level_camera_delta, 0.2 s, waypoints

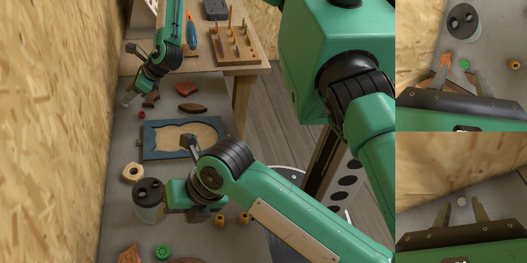R -222 677 827, -66 75 8, 11 -1 99, 44. L -45 592 339, -43 90 8, 88 40 26, 54. Camera 729, 0 71 70, 100 0 0

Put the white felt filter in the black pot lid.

R498503500500500500500 L506511492517468504500
